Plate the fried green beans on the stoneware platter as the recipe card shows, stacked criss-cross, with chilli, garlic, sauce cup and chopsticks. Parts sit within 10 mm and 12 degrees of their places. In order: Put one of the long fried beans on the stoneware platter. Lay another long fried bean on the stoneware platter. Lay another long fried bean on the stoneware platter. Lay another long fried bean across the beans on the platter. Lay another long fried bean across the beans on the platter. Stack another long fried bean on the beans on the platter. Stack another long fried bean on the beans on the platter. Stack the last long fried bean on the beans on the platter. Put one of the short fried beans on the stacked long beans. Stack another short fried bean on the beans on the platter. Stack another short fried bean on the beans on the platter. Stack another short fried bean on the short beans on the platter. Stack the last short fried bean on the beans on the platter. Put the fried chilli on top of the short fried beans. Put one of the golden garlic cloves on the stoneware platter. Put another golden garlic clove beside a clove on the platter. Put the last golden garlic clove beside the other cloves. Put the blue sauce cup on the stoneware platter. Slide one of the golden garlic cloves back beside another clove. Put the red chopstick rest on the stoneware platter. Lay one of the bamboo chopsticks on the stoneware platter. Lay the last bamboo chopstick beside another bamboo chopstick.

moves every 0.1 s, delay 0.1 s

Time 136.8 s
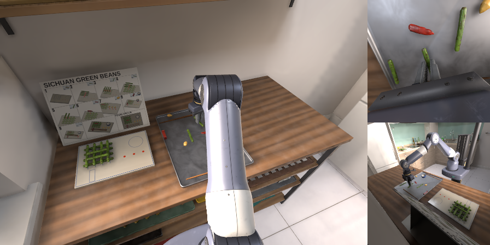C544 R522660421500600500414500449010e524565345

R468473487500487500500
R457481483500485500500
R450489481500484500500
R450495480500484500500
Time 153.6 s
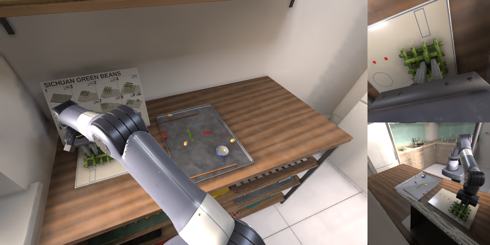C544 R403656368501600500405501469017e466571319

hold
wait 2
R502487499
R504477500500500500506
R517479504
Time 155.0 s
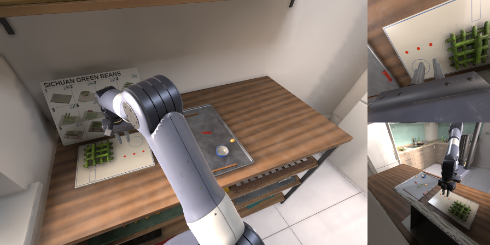C544 R439648379500600500405500470023e485553320

R551499515
R549499514500501500500
R551499515
R550499515
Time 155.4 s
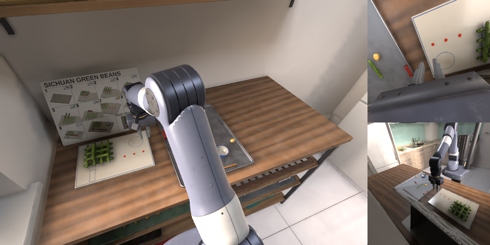C544 R461648385499600500404499472023e496548322

R549499514500501499500
R549500515
R550500515500501500500
R550500515
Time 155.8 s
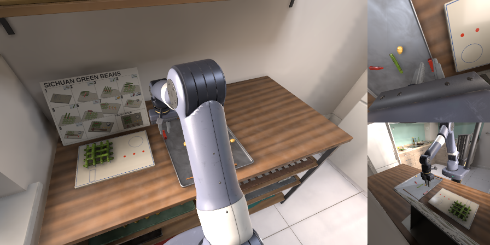C544 R482648392500600500404500473023e506546324

R549501515500501500500
R545504514
R540507512
R531511509500501500500
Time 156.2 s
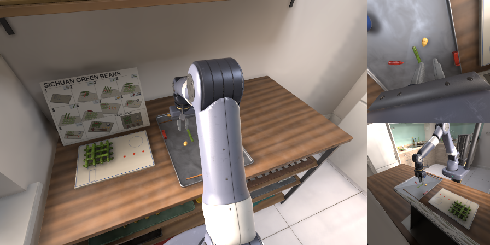C544 R503650398499600500404499474023e515547327

R520513505
R510508502
hold
hold
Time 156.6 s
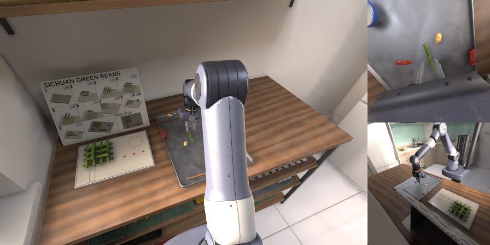C544 R510654400499600499403499475023e519549331

hold
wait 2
R499499499
hold
hold
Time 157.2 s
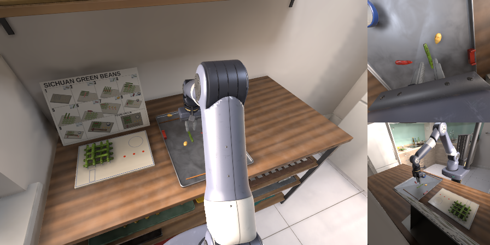C544 R510654400499600500403499475023e519549331

hold
R500509497501499499500
R499519496
R499521497
R500518499
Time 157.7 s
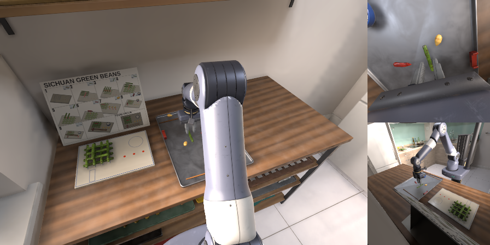C544 R509658400500600500403500474023e519550332

R501514499
R501508499
hold
hold
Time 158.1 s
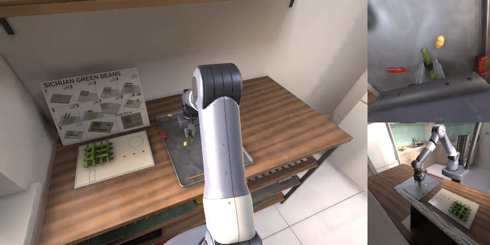C544 R509665399500600500403500474023e518553335

R500499500500499500494
hold
R501500499500500500494
hold
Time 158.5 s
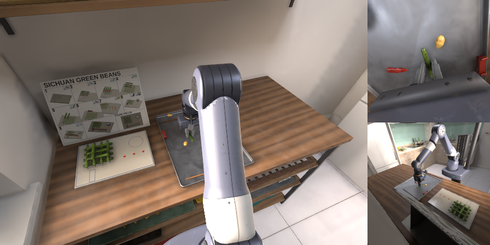C544 R509665400500600500404500473017e518553335

R501499499500500500496
hold
hold
hold
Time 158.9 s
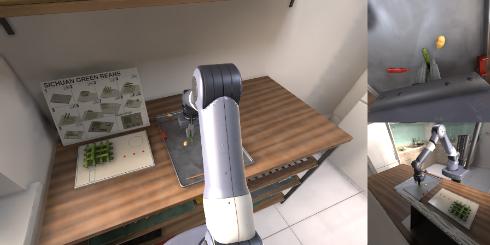C544 R510665400500600500404500473010e518553335

R500488499500500500497
R499475499500500500497
R492466498501500500497
R483463495
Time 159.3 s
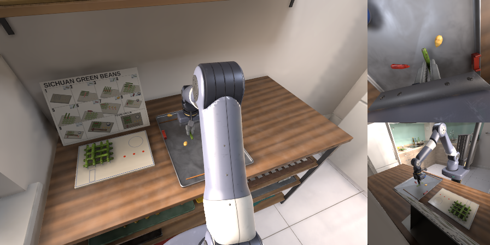C544 R509658399500600500404500473010e518551333

R469469490
R457476487
R450486485499499500500
R448495485
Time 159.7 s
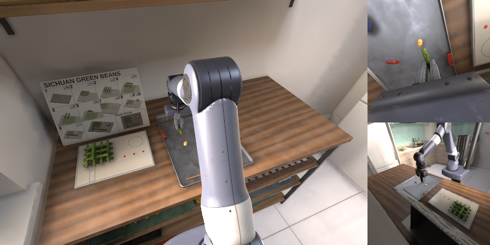C544 R493645395501600501404501473010e513545325

R447499484
R447500484
R446499484500499500500
R447499484
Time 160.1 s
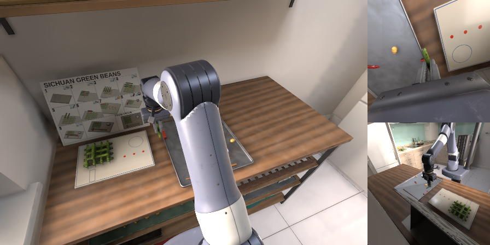C544 R470645389501600500404501472010e503546323

R446500484500499501500
R448500485
R447500485
R448499485501499501500
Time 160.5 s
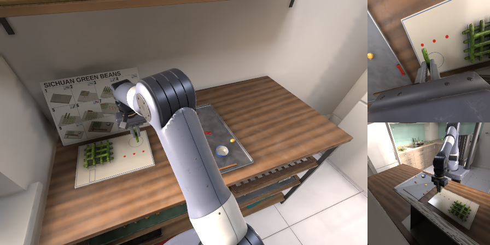C544 R446645383501600500404501471010e492550321

R446500484
R448500484
R450502485
R457504487500499500500
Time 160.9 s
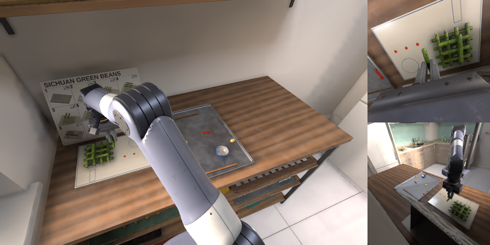C544 R422645377500600501405501470010e480557320

R467507490
R478508493
R489505496
R497501498500500501500
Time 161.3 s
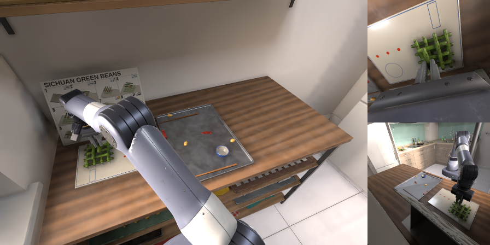C544 R409649373501600500405501469010e471566320

hold
hold
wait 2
R502499500
hold
